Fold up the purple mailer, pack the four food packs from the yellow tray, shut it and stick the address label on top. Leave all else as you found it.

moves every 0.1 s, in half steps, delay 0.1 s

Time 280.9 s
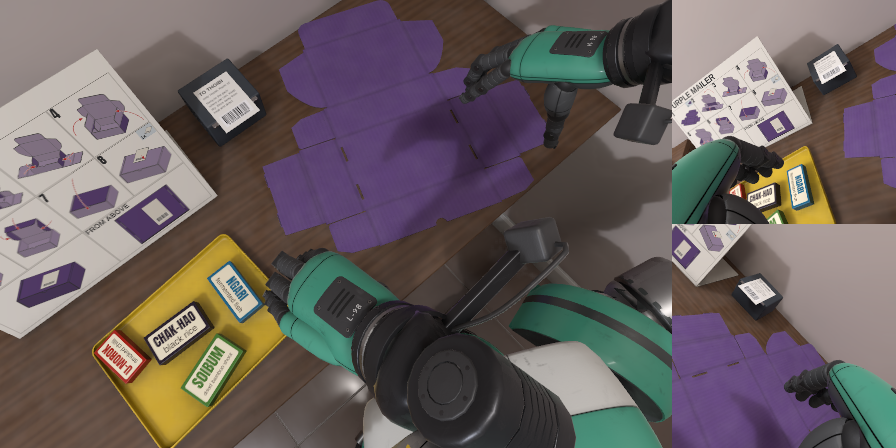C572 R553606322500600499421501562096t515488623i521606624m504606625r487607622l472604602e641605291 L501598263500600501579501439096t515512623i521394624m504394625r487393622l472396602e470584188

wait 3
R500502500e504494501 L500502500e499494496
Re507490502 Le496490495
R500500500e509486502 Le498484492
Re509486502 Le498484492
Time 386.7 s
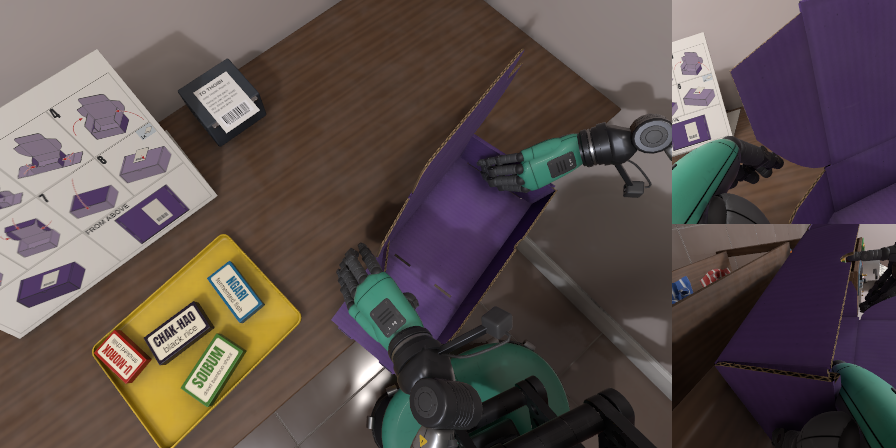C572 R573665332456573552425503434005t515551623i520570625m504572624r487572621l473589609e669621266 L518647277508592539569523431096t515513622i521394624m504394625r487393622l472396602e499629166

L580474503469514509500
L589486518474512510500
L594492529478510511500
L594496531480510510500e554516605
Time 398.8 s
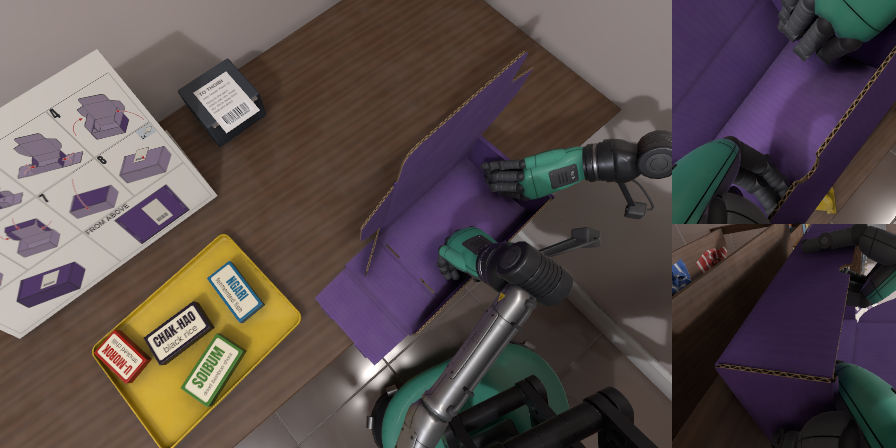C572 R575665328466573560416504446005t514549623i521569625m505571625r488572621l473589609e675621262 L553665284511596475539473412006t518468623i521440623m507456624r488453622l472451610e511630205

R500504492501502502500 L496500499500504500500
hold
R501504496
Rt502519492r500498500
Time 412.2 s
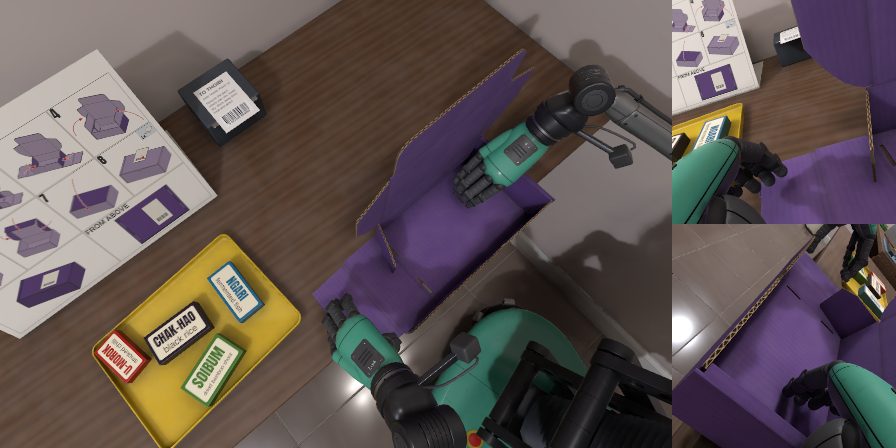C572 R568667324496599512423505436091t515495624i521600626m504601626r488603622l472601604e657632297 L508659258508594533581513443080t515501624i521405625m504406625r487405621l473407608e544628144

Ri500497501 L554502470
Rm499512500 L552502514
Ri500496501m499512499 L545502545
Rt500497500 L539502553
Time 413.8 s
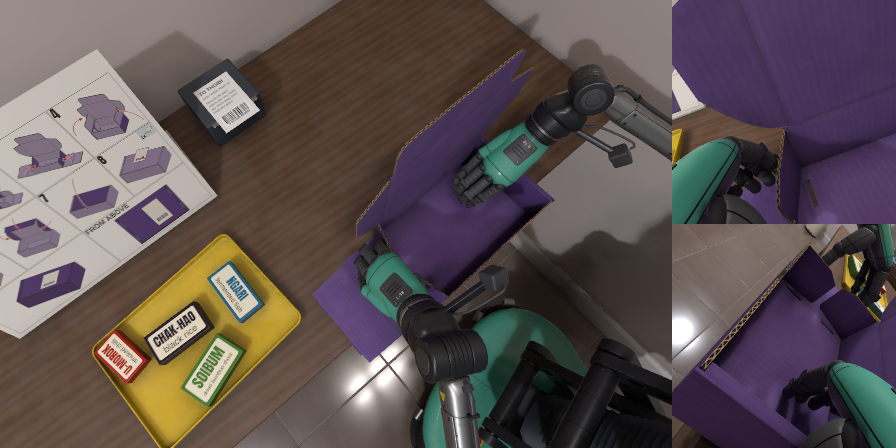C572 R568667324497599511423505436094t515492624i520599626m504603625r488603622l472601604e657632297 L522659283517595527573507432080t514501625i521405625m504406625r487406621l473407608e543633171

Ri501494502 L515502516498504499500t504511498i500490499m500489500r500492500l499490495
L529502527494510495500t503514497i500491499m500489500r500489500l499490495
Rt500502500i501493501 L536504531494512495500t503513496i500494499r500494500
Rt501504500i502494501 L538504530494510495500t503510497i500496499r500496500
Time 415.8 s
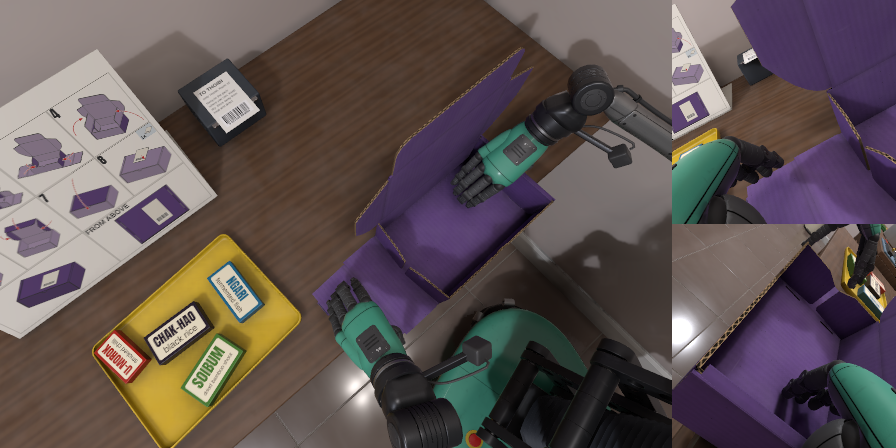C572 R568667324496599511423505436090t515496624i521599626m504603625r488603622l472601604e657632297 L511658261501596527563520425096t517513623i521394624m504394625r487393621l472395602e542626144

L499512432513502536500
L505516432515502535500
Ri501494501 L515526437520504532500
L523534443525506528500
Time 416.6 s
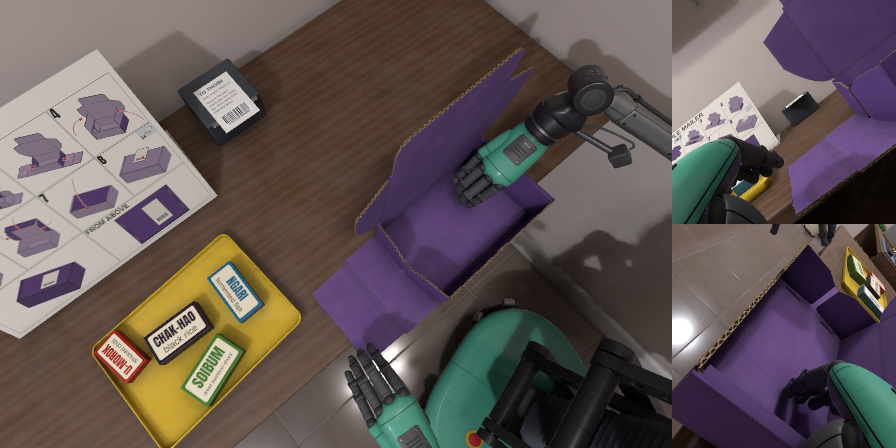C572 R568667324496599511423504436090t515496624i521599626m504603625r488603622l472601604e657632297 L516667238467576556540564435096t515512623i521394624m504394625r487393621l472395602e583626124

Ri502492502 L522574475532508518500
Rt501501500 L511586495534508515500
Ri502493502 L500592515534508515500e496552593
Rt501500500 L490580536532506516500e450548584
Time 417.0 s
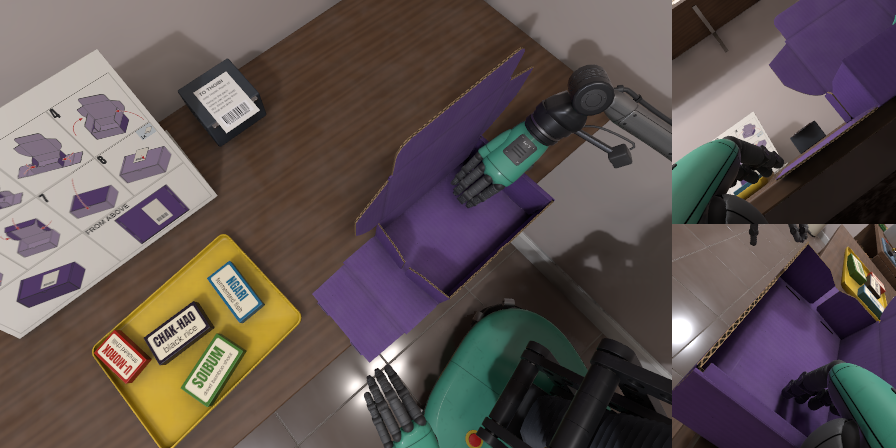C572 R568667324496599511423505436090t516496624i521599626m504603625r488603622l472601604e657632297 L520681234463557573526582449096t515512623i521394624m504394625r487393621l472395602e595635140

Ri502494501 L472546567527504513500e422540575
Ri502495501 L464516575519502509500e424528562
Ri502496501 L475504549e454514534
Rt500501500i502497501 L491504517
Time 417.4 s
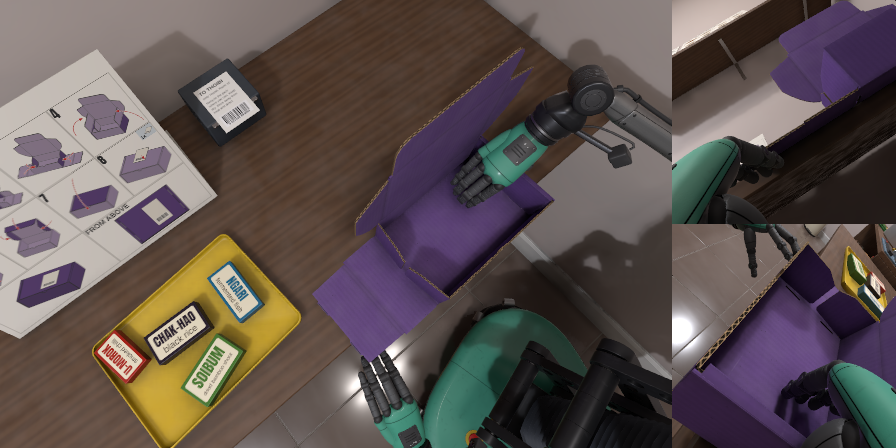C572 R568667324496599511423505436091t516495624i521599626m504603625r488603622l472601604e657632297 L515688246460540583517592464096t515512623i521394624m504394625r487393621l472395602e582641153

hold
Ri501498501
Rt499500500 L500500500
Ri501499500m500500501
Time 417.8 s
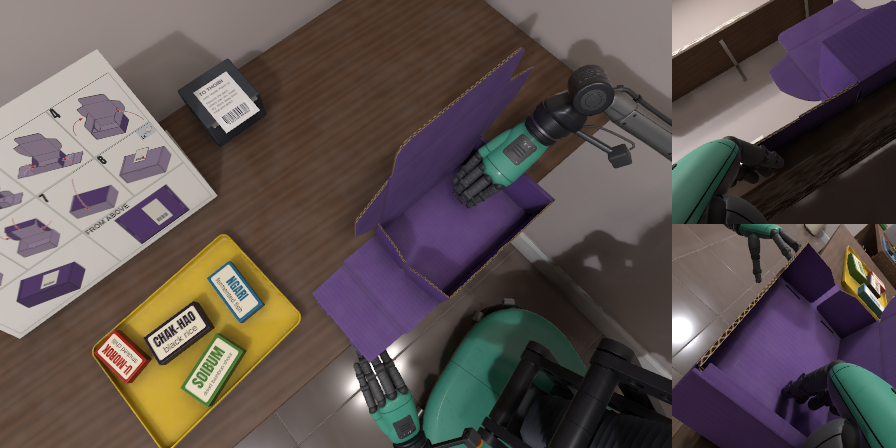C572 R568667324497599512423505436090t516495624i521599626m504602625r488603622l472601604e657632297 L514689247461540583518591464096t515512623i521394624m504394625r487393621l472395602e582641152

Ri501500500 L500492500498500499500
Ri501501500 L499468498493500498500
Ri501502500 L503444495490500495500
Ri501503499 L505432496487500491500
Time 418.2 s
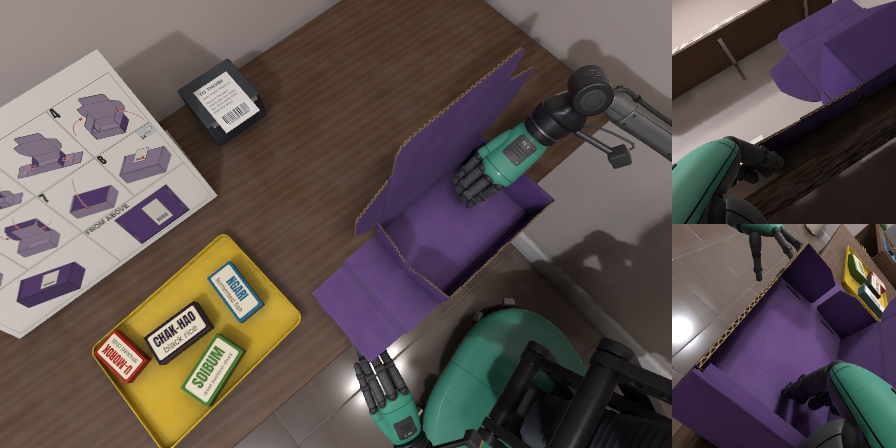C572 R568667324497599512423505436091t515495624i521599626m504602625r488603622l472601604e657632297 L515684247461543581518590461096t515512623i521394624m504394625r487393621l472395602e584639147

L506432500486498487500
Ri502504499 L508432506485496484500
L514434511485496477500
Ri502505499m500500501 L518436518486494473500
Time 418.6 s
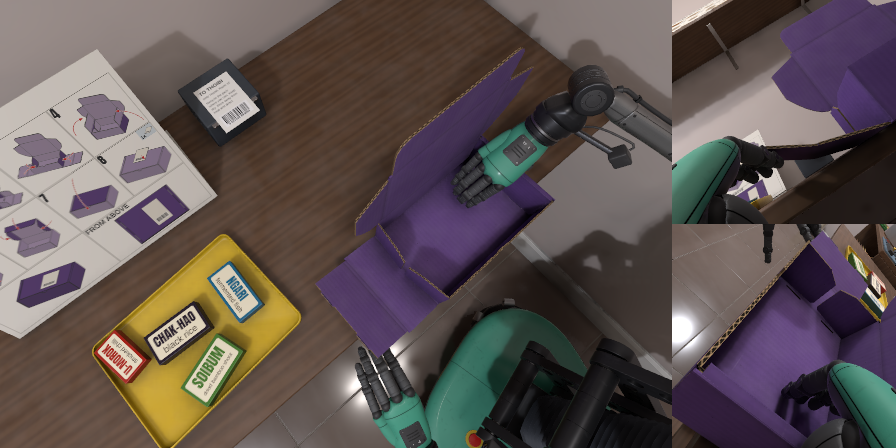C572 R568667324497599512423505436091t515495624i521599626m504602625r488603622l472601604e657632297 L516673246464553577526585453096t515512623i521394624m504394626r487393621l472395602e586636138

Ri501505499 L521438523489492470500
L524442526493490469500i500499500
L527446529497490470500
Ri501505499m500499501 L529450533500490471500
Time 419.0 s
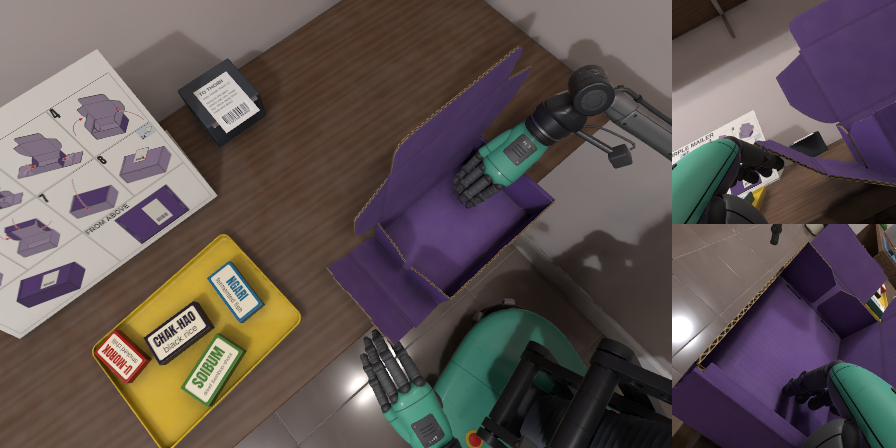C572 R568667324497599512423505436092t515495624i521601626m504603625r488603622l472601604e657632297 L522659250473567570547572449096t515512623i521395625m504394625r487393621l472395602e586632132

L530452537500490473500i500498499
L533456540501492475500i500497499
Rm500499502 L537462541502492479500
L540468543504492484500i501495498
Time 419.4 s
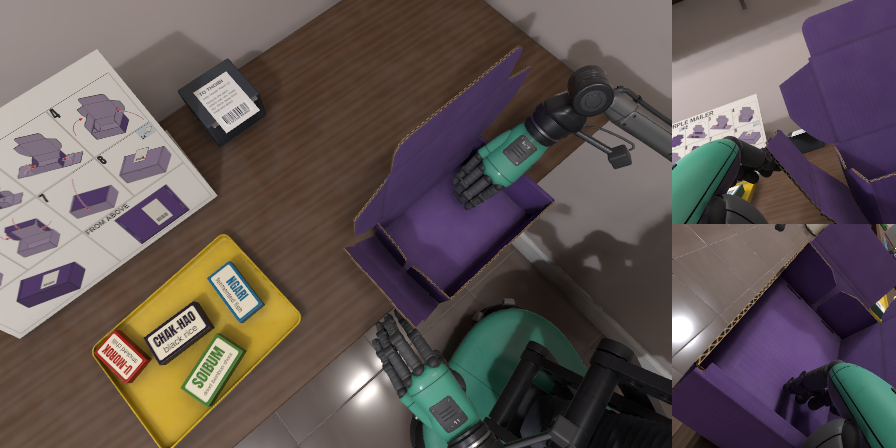C572 R568667324497599512423505436093t515495624i522603625m504602625r488603622l472601604e657632297 L529650257482570569563562453096t515512623i520396625m504394625r487393621l472395602e592635138

Ri500502499 L542474544503492489500
Ri500501499 L543478548502492493500
L538484543501494498500
Rt501501500m501500502 L522492525
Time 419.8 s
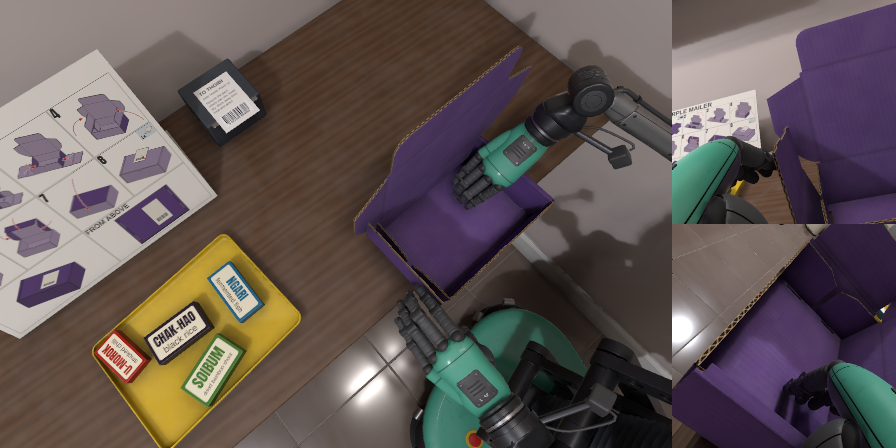C572 R568667324496599512423505436092t515495624i521602625m504602625r488603622l472601604e657632297 L538645266483570569570558459096t515512623i521396625m504394625r487393621l472395602e605636150

Li501495498
hold
Rm501500502
Li502495498
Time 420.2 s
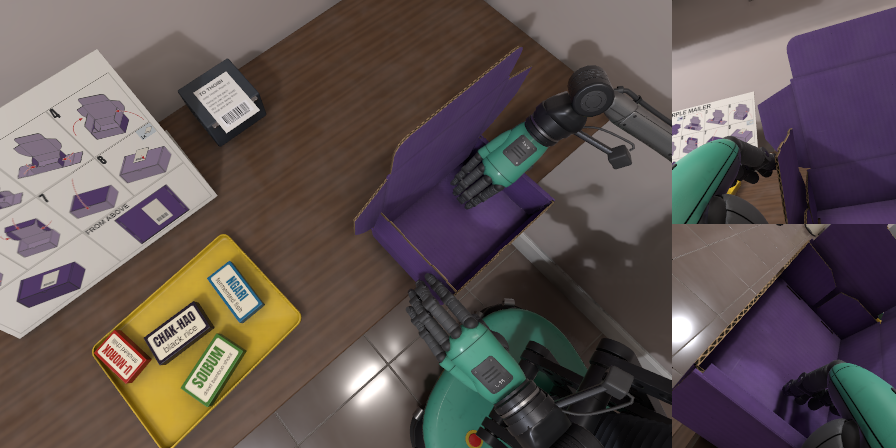C572 R568667324496599512423505436091t516496624i521602625m504602625r488603622l472601604e657632297 L540645268482570569570558459096t515512623i521395624m504394625r487393621l472395602e606636151

Ri500503498m501501502 L499502504
Ri500503498
Ri500504498
Ri500505498 L492500517498500501500
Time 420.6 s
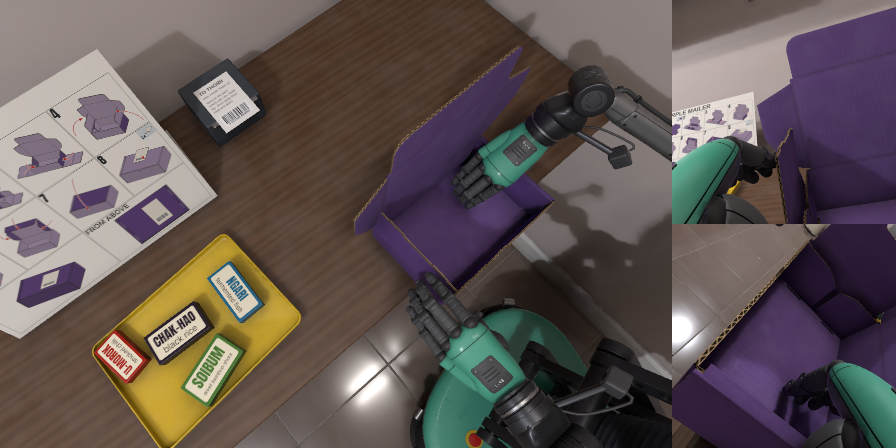C572 R568667324496599512423505436091t516496624i521602625m504602625r488603622l472601604e657632297 L540645268482570569570558459096t515512623i522394624m504394625r487393621l472395602e606636151

Ri500505497m501501502 L487500533495502504500e470516526
Ri500506497 L486500546489504505500i500497499e449524532
Ri500506497 L493502548484506509500e438524529
Ri500506497m501501501 L505506544476508511500i500498499e430520525
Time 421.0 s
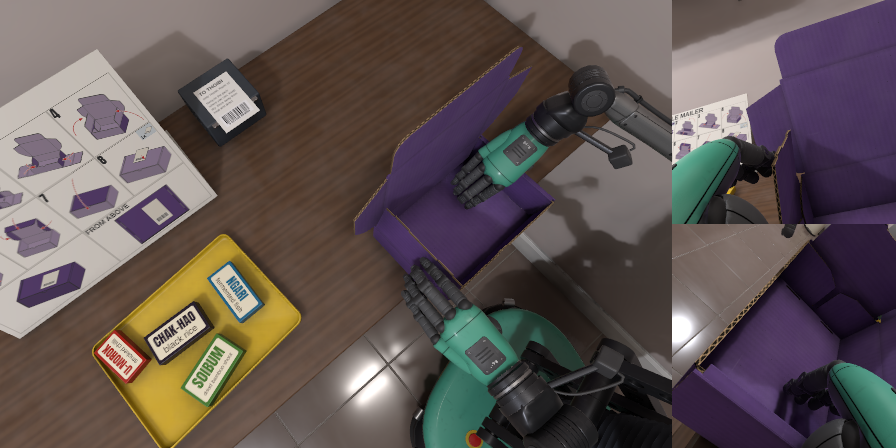C572 R568667324496599512423505436092t516496624i521604625m504602626r488603622l472601604e657632297 L538645275481573565567558454096t515512623i521391623m504394625r487393621l472395602e598640157

Ri500501500 L513508538473512514500e422516519
Ri500498501 L518512534471516515500i501501500e418512518
Rt499500500 L518518532469516513500i501502501e415510523
L513524531468516512500e414504527
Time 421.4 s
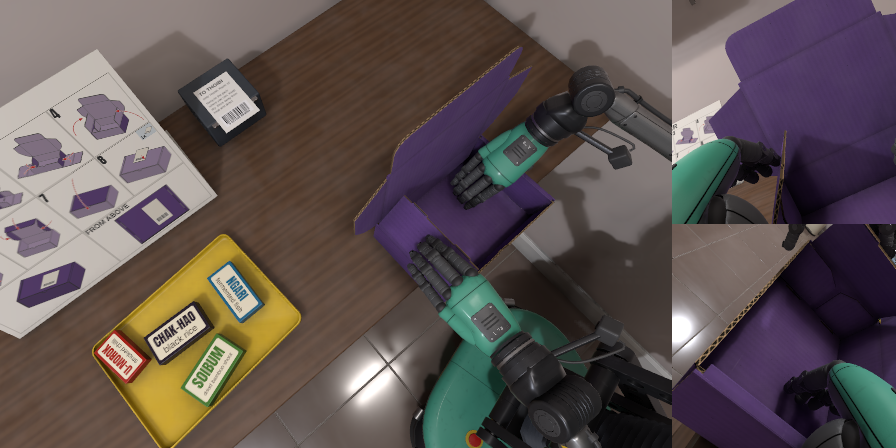C572 R568667324496599512423505436092t516496624i521603625m504602625r488603622l472601604e657632297 L541647281478583552557554438096t515512623i520392623m504394625r487393621l472395602e583643161

Rm501502501 L510530526468516512500i502502501e417500529
Ri500499500 L507536523468518505500i502503501e426496530
L502540522470520498500
Ri500499500 L501530516480516495500
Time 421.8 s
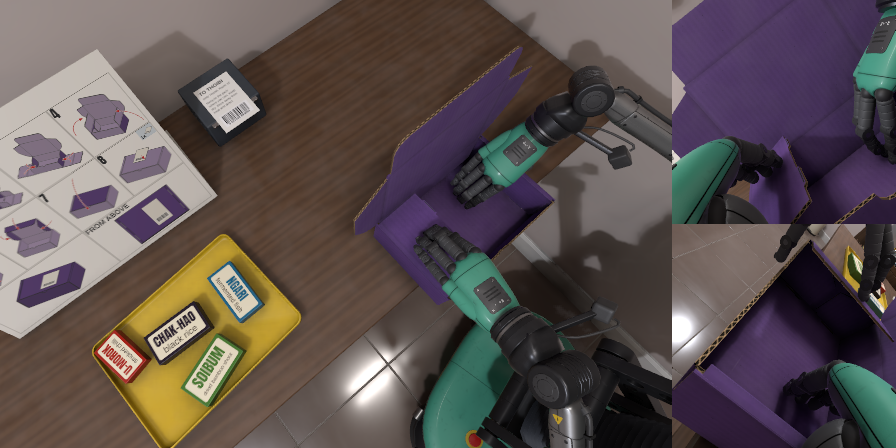C572 R568667324496599512423505436091t515495624i521601626m504602625r488603622l472601604e657632297 L543653285479591536547541422096t515512623i522394624m504393625r487393621l472395602e568642167

Rt501500500 L498516509491508497500
Rm501502502 L499504502i499500500
Ri500502499 Lm501502500
hold
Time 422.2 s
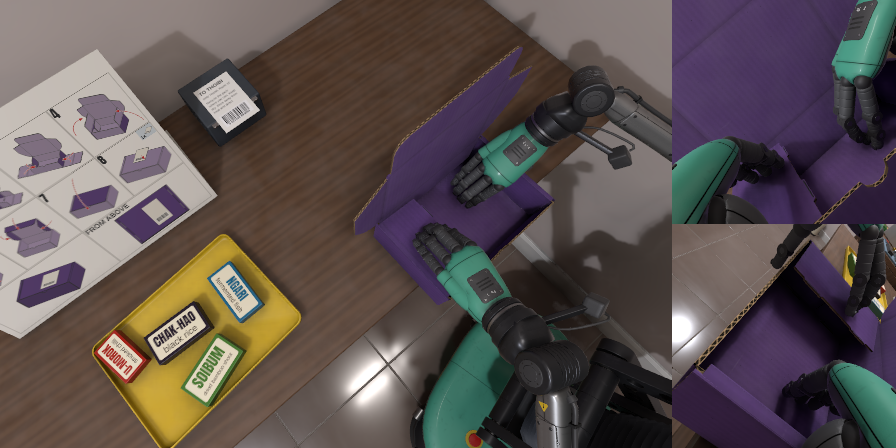C572 R568667324496599512423505436091t516495624i521600626m504602625r488603622l472601604e657632297 L543655286481593533545538419096t515512623i521394624m504392625r487393621l472395602e566642168

Rm501503501 Lm501503501
Ri501503498
Ri501503498
Ri501505498 Lm500504501
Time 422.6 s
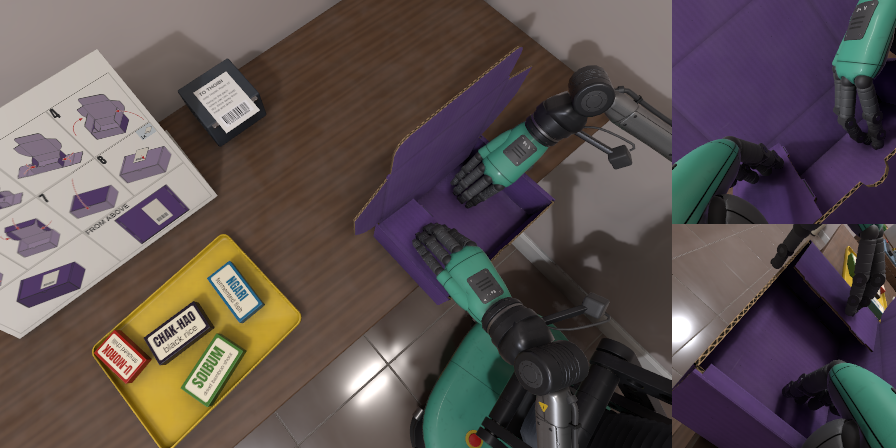C572 R568667324496599512423505436091t516495624i521601626m504602625r488603622l472601604e657632297 L543655286482593533545538419096t515512623i521394624m504392625r487393621l472395602e566642168

Ri500506497
Ri500507497
Ri500507497
Ri501507496 Lm501504501
Ri501507496
Ri501507496 Lm501505500
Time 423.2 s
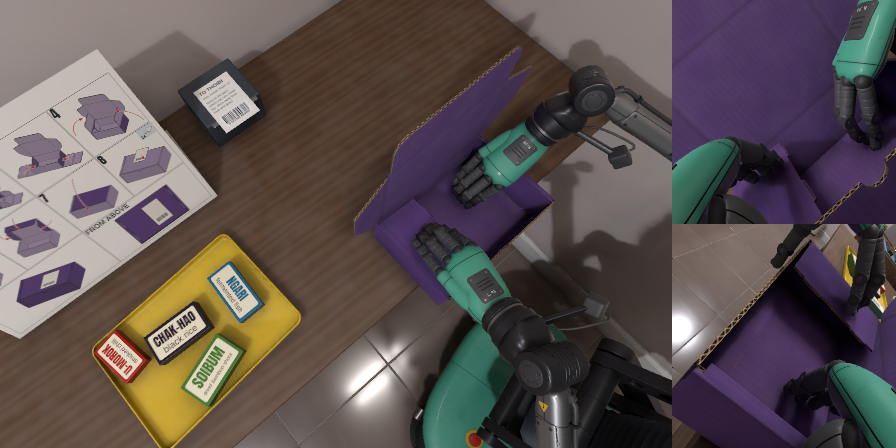C572 R568667324496599512423505436093t516495624i521604625m504602625r488603622l472601604e657632297 L543655286482593533545538419096t515512623i521394624m504393625r487393621l472395602e566642168

Ri500501500 L501506502496504501500
Ri500497501 L504512499490514509500
L505516494489524518500m500503501
Ri500497501 L503516491487528520500
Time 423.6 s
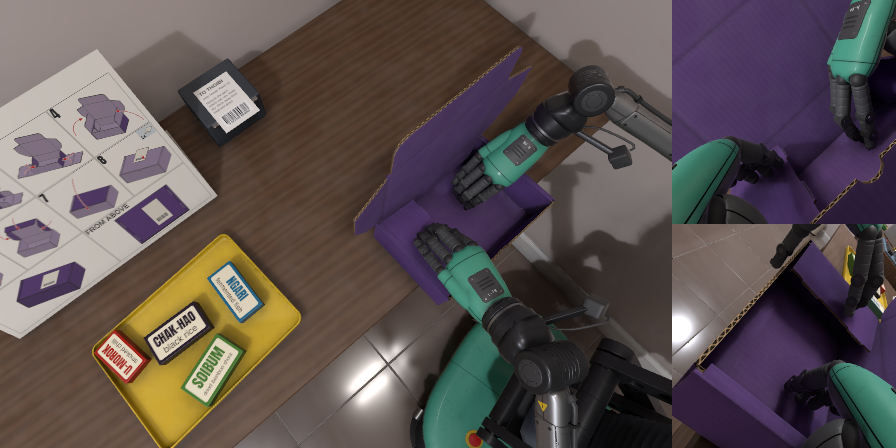C572 R568667324496599512423505436093t516495624i521604625m504602625r488603622l472601604e657632297 L543656285479593531538537415096t515512623i521394624m504395625r487393621l472395602e563641167

L500514487491530519500m500502501
Rt499500500 L495512483495532518500
Ri499498501 L489512478497534518500
L487510477497532518500
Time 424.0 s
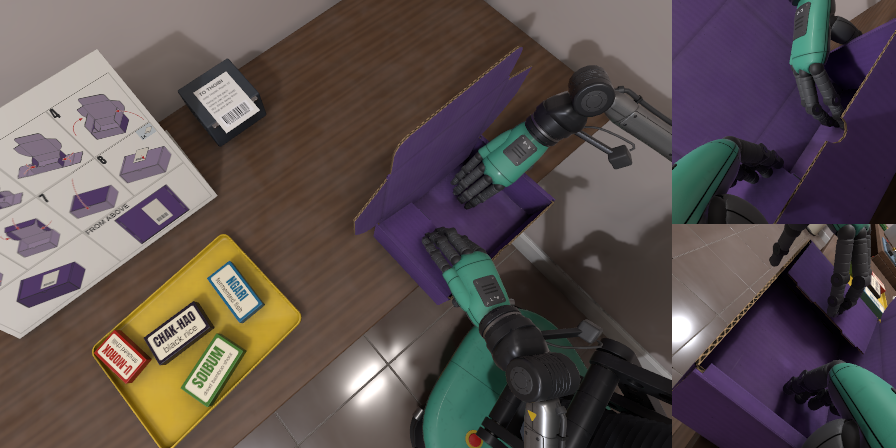C572 R568667324496599512423505436093t515495624i521603625m504602625r488603622l472601604e657632297 L543658282472591531514536408096t515512623i521394624m504394625r487393621l472395602e553637160

L486510481497532518500
Rt500501500i500499500m500503501 L483508486497532518500
L481508491494534516500
L478504496492534517500
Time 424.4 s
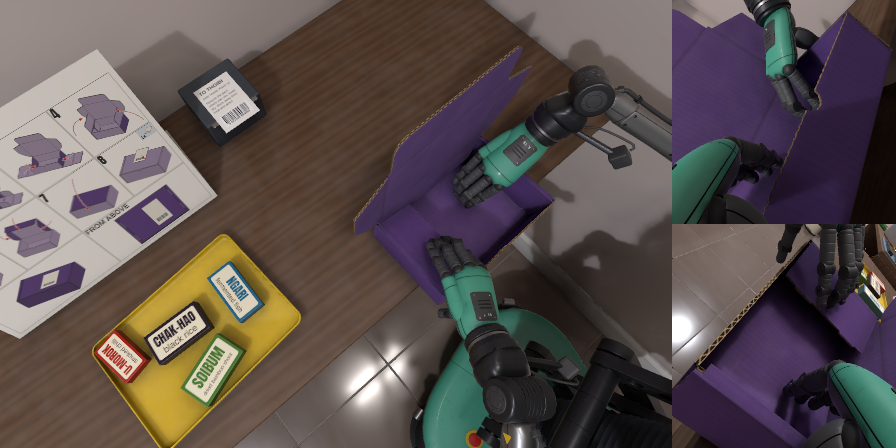C572 R568667324496599512423505436091t515495624i520600626m504602625r488603622l472601604e657632297 L541659279468588536488534407096t515512623i521393624m504394625r487393621l472395602e542630155

Rt501500500 L477504500492532517500
Ri501502499 L477504500493532519500
Ri501503499 L479504500494528514500
L484502501496516507500i500503501m500502500
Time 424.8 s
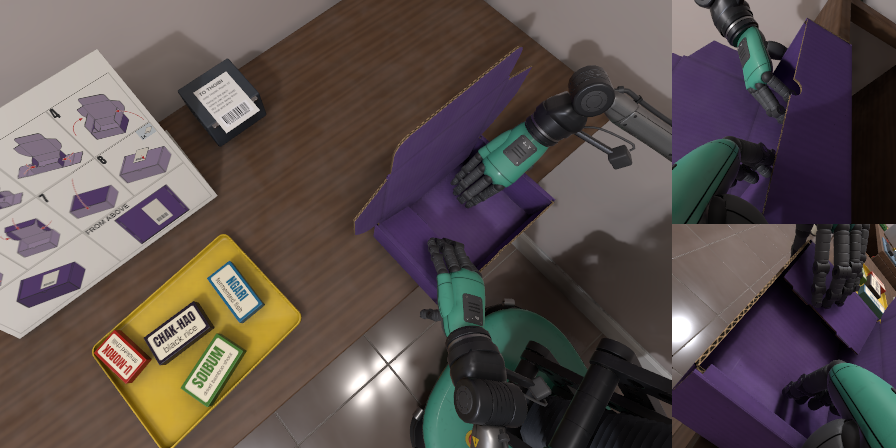C572 R568667324496599512423505436090t516496624i521600626m504602625r488603622l472601604e657632297 L537660278466585540463527411096t515512623i521392623m504394625r487393621l472395602e531621155

Ri501503498 Li500504501
Ri501504498 L496502501
Rt501500500i501504498 Li499504501
Ri501504498 Li499505501
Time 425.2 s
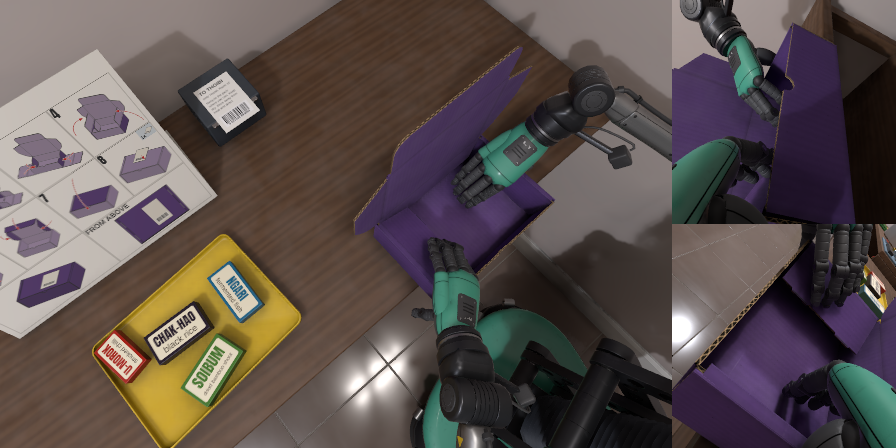C572 R568667324496599512423505436091t516495624i521601626m504602625r488603622l472601604e657632297 L536660278466585541458525413096t515512623i521393623m504395625r487393621l472395602e529620155

Ri501505497 Li500507502m499501500
Ri501506497 Li500509503
Ri501507497 Li500510503
Ri501508496 Li500511503m500499500
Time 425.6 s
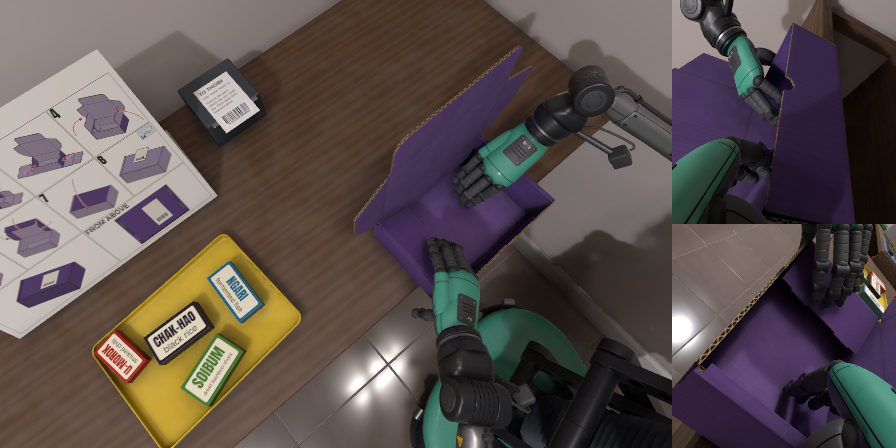C572 R568667324496599512423505436092t516495624i521602625m504603625r488603622l472601604e657632297 L536660278466585541458525413096t515512623i521396624m503395625r487393621l472395602e529620155

Ri501508496m501503502 Li500511503
Ri501508496 Li499510502
Ri501506497 Li499509502
Ri500499500
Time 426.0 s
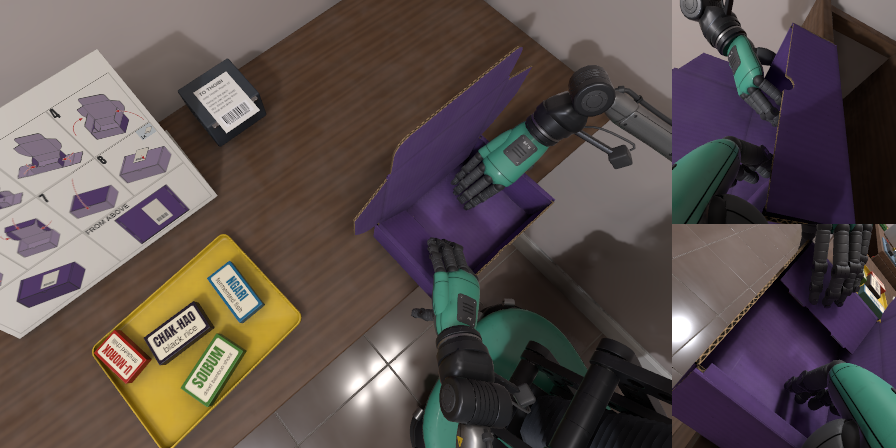C572 R568667324496599512423505436094t517495624i522607624m504603625r488603622l472601604e657632297 L536660278466585541458525413096t515512623i521402626m503394625r487393621l472395602e529620155

Ri499496501 Li500507502
L497502503498500501500t500494501i500507502m501502500r500502500l500501501
Rm500503501 L491502505492508500500t500490501i500499500m501505500r500505500l500503502
L484500509483518499500i500496499m500505500r500505500l500503502
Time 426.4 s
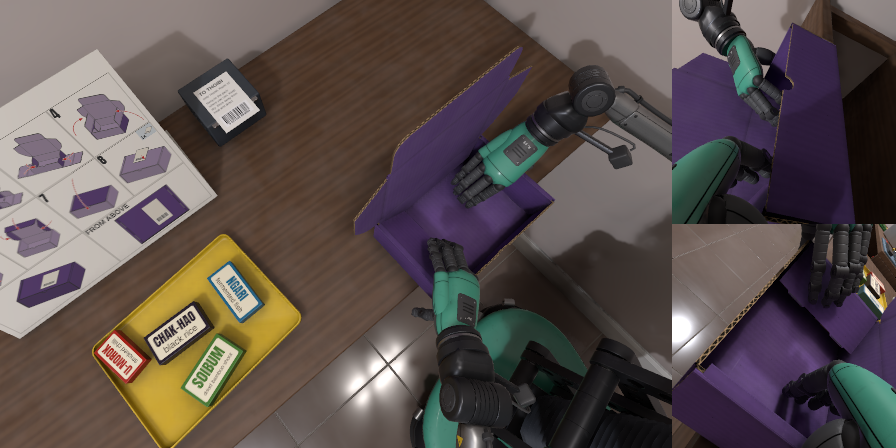C572 R568667324496599512423505436091t517495624i521600626m504602626r488603622l472601604e657632297 L535660278467585540457523413092t515506624i521403627m504397625r487396622l472397603e528619156

L478498511479524498500t500494500i500494498m500505500r500505500
Rm501503501 L477498513476526497500t500494500i500497499m500505500r500505500l500503502
Ri501504499 L477500515474526495500t500493500i500498499m500505500r500505500l500504502
L477500515474526495500t500493500m499500500r500505500
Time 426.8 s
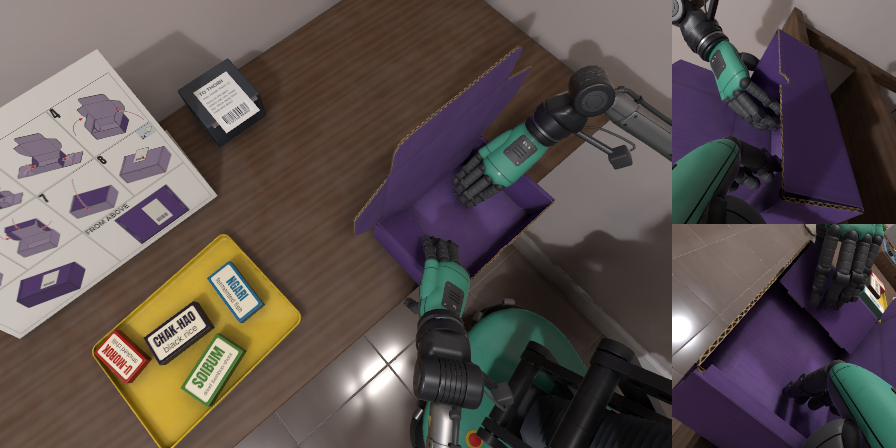C572 R568667324496599512423505436091t517495624i521601626m504602626r488603622l472601604e657632297 L532659280474591531442511419083t515498624i521398625m504402625r487402621l472401605e519609164

L478506517476526495500t500492500m500499500r500505500l500502501
Ri500502499m501503501 L480512518477526494500t500492500r500505500l500502501
Ri500501499 L481518522479522494500t500493500r500505500l500503501
Ri500501499 L482522524484518496500t500494500r500501500l500503501
